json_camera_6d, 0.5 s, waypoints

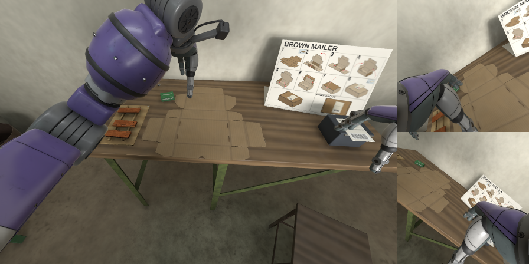R 370 30 360, 0 67 75, 0 -75 67, 96, tips 15 -12 123, 21 106 124, 4 106 125, -13 107 122. L -23 -147 456, 0 67 74, 0 74 -67, 96, tips 15 12 123, 21 -106 124, 4 -106 125, -13 -107 122. Base. Head 0 48. Camera 1306, 0 -67 -75
{"right": {"position": [0.370, 0.030, 0.360], "rotation": [-1.000, -0.001, -0.001, 0.000, -0.746, 0.666], "gripper": 0.096, "thumb": [0.015, -0.012, 0.123], "index": [0.021, 0.106, 0.124], "middle": [0.004, 0.106, 0.125], "ring": [-0.013, 0.107, 0.122]}, "left": {"position": [-0.023, -0.147, 0.456], "rotation": [1.000, -0.001, -0.001, 0.000, 0.744, -0.668], "gripper": 0.096, "thumb": [0.015, 0.012, 0.123], "index": [0.021, -0.106, 0.124], "middle": [0.004, -0.106, 0.125], "ring": [-0.013, -0.107, 0.122]}, "base": [0.000, 0.000, 0.000], "head": [0.000, 0.839]}

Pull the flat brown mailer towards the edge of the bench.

{"right": {"position": [0.371, 0.031, 0.359], "rotation": [-1.000, -0.001, -0.001, 0.000, -0.747, 0.665], "gripper": 0.096, "thumb": [0.015, -0.012, 0.123], "index": [0.021, 0.106, 0.124], "middle": [0.004, 0.106, 0.125], "ring": [-0.013, 0.107, 0.122]}, "left": {"position": [-0.022, -0.146, 0.455], "rotation": [1.000, -0.001, -0.001, 0.000, 0.746, -0.666], "gripper": 0.096, "thumb": [0.015, 0.012, 0.123], "index": [0.021, -0.106, 0.124], "middle": [0.004, -0.106, 0.125], "ring": [-0.013, -0.107, 0.122]}, "base": [0.037, 0.005, -0.066], "head": [0.000, 0.837]}
